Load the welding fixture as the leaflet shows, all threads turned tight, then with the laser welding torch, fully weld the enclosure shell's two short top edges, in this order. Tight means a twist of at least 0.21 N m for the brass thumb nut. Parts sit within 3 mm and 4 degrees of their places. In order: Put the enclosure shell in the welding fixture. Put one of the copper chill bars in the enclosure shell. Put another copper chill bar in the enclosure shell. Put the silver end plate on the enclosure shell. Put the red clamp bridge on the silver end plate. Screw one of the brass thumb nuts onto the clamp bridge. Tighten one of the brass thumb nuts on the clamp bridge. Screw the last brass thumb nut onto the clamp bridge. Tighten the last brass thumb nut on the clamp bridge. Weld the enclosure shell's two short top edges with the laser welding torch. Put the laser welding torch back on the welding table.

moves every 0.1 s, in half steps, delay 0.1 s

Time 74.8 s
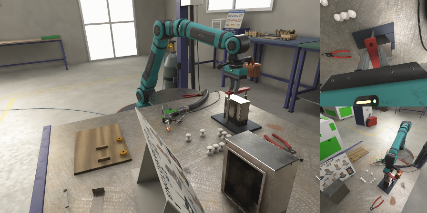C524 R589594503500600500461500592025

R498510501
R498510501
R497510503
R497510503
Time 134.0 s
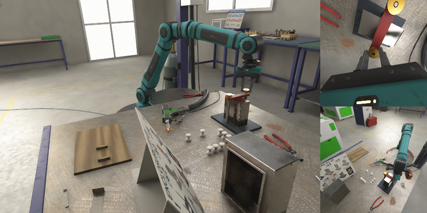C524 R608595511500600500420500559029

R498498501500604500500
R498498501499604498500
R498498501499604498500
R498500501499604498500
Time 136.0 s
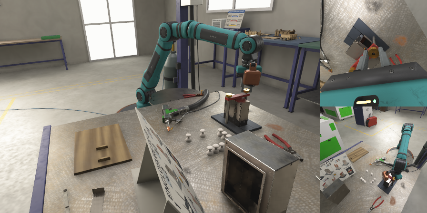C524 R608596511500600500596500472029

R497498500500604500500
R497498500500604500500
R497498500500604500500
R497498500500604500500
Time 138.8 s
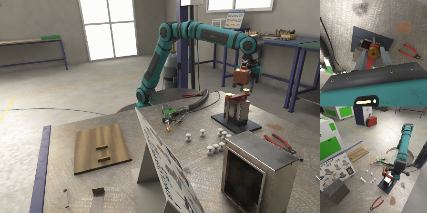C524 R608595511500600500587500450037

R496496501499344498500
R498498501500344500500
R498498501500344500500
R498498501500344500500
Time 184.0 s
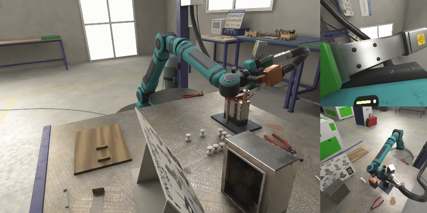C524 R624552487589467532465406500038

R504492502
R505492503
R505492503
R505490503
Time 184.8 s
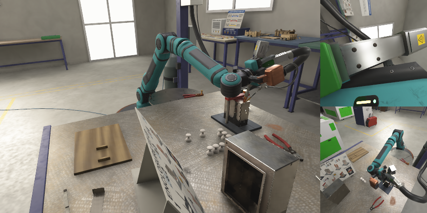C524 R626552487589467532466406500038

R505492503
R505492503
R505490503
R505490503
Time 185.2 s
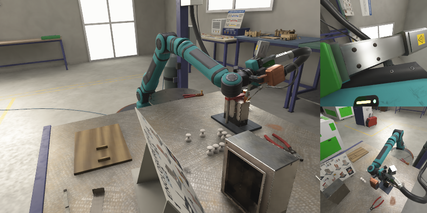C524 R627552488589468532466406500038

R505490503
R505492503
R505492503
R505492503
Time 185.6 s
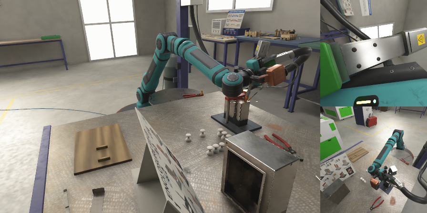C524 R628552488589468532466406500038

hold
R505490503
hold
R505490503
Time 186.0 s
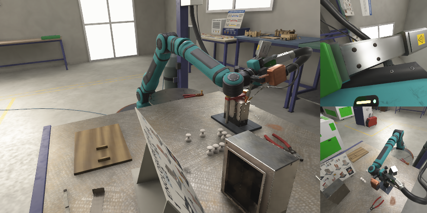C524 R629552488589468532466406500038

R505492503
R505492503
R505492503
hold
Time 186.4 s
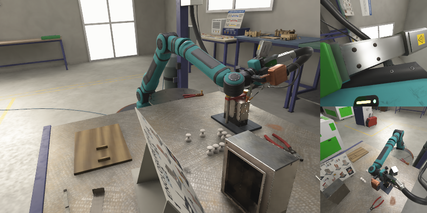C524 R630552489589468532466406500038

R504490502
R504490502
R505490503
R505492503
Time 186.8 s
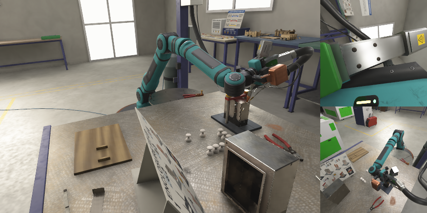C524 R630552489589468532466406500038

R505492503
hold
R504490502
R501486502
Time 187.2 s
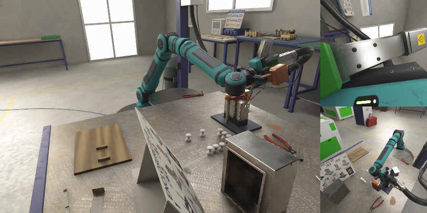C524 R631552490589468532466406500038

R498484501
R496488501
R496492501
R497494500
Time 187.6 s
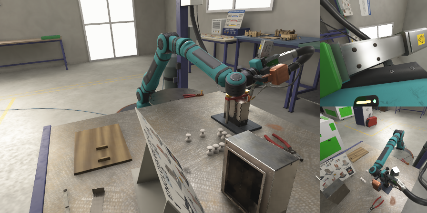C524 R631551490589466532464407500038

hold
hold
R497492500
R497476500
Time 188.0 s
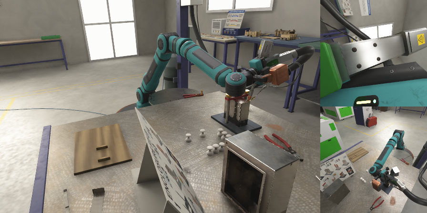C524 R632552490589466532465406500038

R497462500
R497458503
R497466503
hold
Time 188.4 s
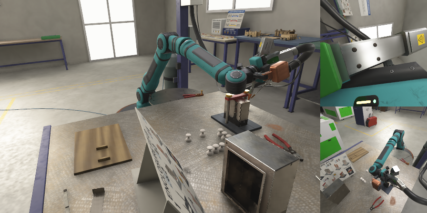C524 R631548490589466532464407500038

hold
hold
hold
hold
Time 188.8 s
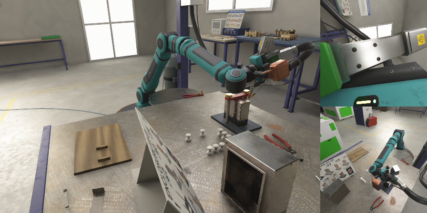C524 R631547490589466532464407500038

hold
hold
hold
hold
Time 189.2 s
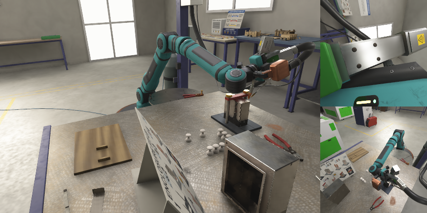C524 R631547490589466532464407500038

hold
hold
R476486496502504490500
R457480491502504486500
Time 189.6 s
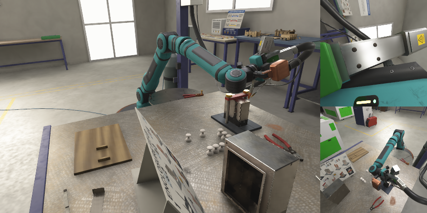C524 R631547490588466532464407500038

R442480485503504485500
R441482484503504487500
R449488482
R458492483
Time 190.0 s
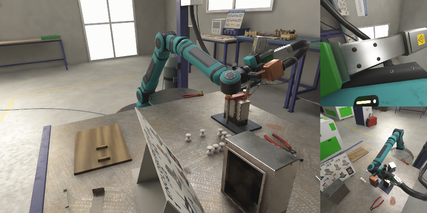C524 R623546488587462531459409500038

R470494488
R482494494502502496500
hold
hold
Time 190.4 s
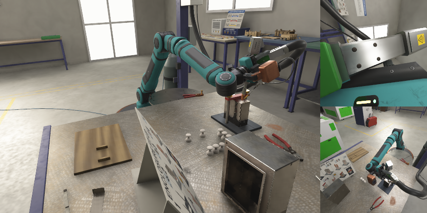C524 R619546486587461532459409501038

hold
hold
hold
hold
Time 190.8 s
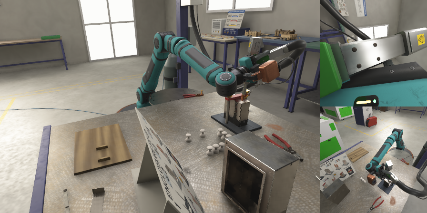C524 R619546486586461532459409501038

hold
hold
hold
hold
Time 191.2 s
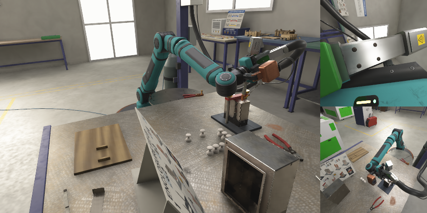C524 R619546486586461532459409501038

hold
hold
R500498500
R500506500
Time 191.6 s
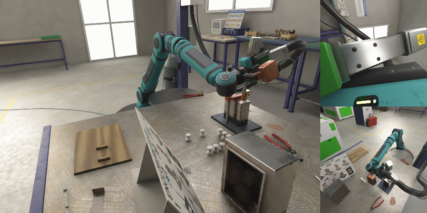C524 R619546486586461532459409501038

hold
R499502498
hold
hold
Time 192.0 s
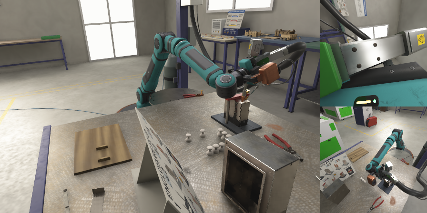C524 R619548486586461532459409501038

hold
hold
R500496503
R498500504
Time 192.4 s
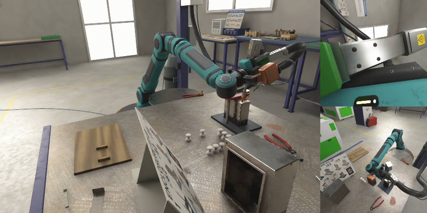C524 R619548485586461532459409501038

R498502504
R498502501
R501498502
hold
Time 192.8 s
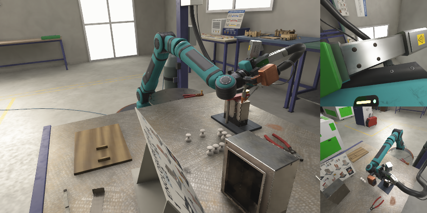C524 R619550486586461532459409501038

R504492502
R505492503
R505492503
R505490503
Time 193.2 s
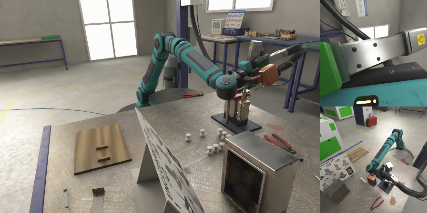C524 R620550486587462532460409501038

R501488502
R498484501
R497488500
R496492501
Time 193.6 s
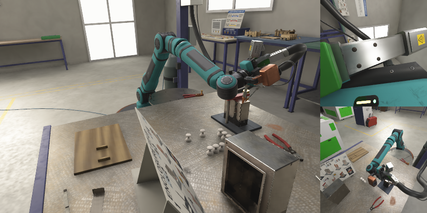C524 R620550486586461532459409501038

hold
hold
hold
R500490500
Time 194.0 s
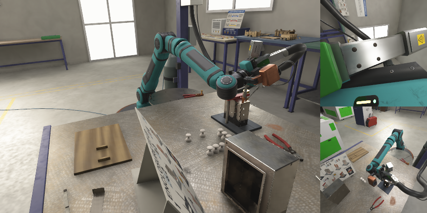C524 R620550486586461532459409501038

R500476500
R498460501
R498458501
hold
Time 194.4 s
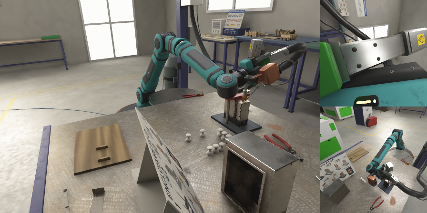C524 R620548486586461532459409501038

hold
hold
hold
hold
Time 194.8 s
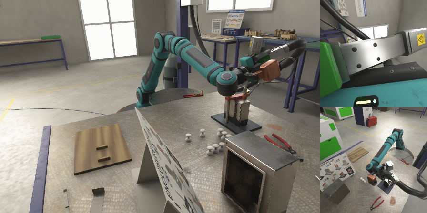C524 R620546486586461532459409501038

hold
hold
hold
hold
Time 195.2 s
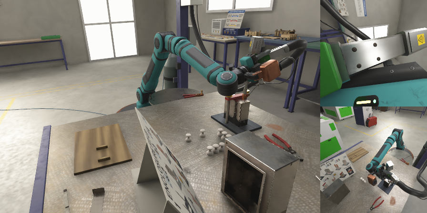C524 R620546486586461532459409501038

hold
R511492507
R524494511
R539496517
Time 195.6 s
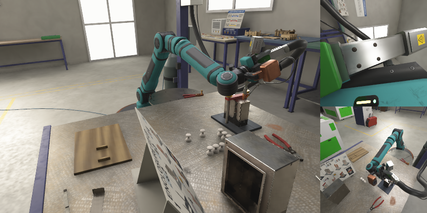C524 R621546487586461532459409501038

R546498519
R539502517
R530504515
R519502511
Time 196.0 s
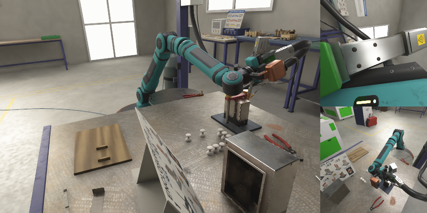C524 R627547489586461532459409501038

hold
hold
hold
hold
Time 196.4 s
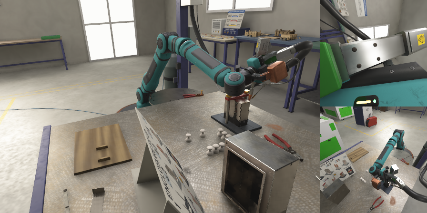C524 R629548490586461532459409501038

hold
hold
hold
hold
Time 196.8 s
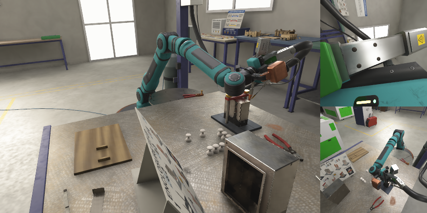C524 R629548490586461532459409501038

R498496501
R498500501
R498504501
R498504501
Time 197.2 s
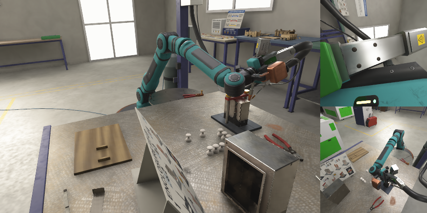C524 R629549490586461532459409501038

R500500500
R501496502
R504494502
hold
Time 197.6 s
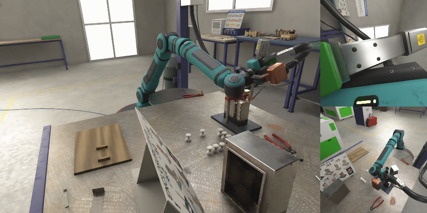C524 R629550490587462532459409501038

R504492502
R504492502
R505492503
hold
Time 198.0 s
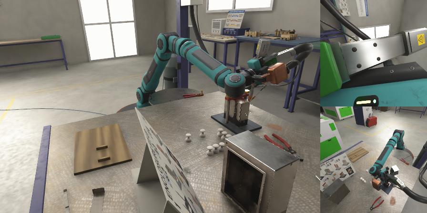C524 R630550490587462532460408501038

R505492503
R504490502
R501486502
R498484501
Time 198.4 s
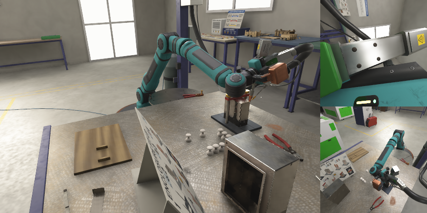C524 R631550491587462532460408501038

R496488501
R496492501
hold
hold
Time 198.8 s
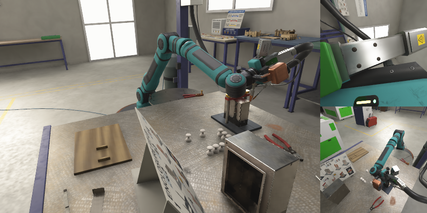C524 R631550491586461532459409501038

hold
R498490501
R498476501
R497462500
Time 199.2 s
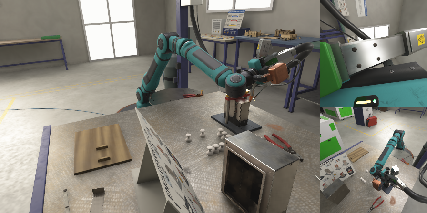C524 R631550491586461532459409501038

R497458500
hold
hold
hold
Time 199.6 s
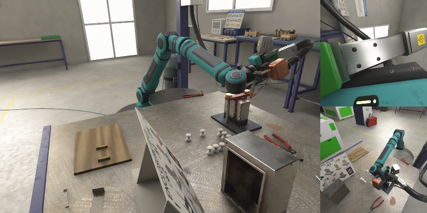C524 R631546491586461532459409501038

hold
hold
hold
hold
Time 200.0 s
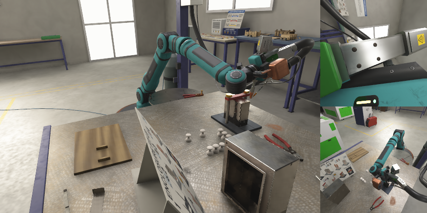C524 R631546491586461532459409501038

hold
hold
hold
hold
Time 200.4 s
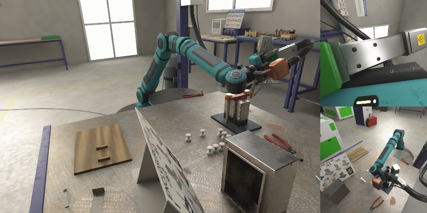C524 R631546491586461532459409501038

hold
R498472504
R499456511503502497500
R495448535504498502500
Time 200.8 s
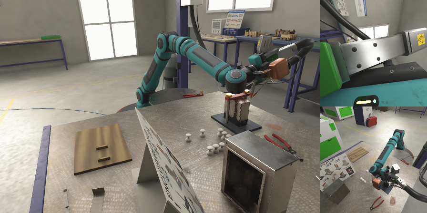C524 R631545491586461532459409501038

R492456563505494506500
R487474590505490509500
R485490609504488512500
R484504621504484515500
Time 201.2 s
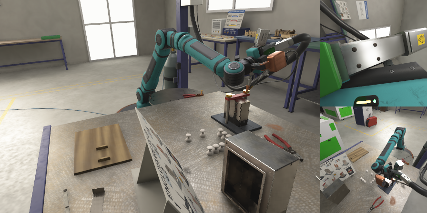C524 R630540500587465535463407499038

R482512622504484515500
R484522608503484513500
R485532584503488510500
R487540551502492506500
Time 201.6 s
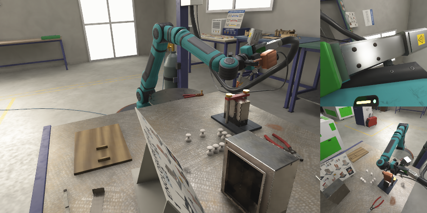C524 R627543518586472543471404495038

R486544524
R477536503
R467524491
R457512485
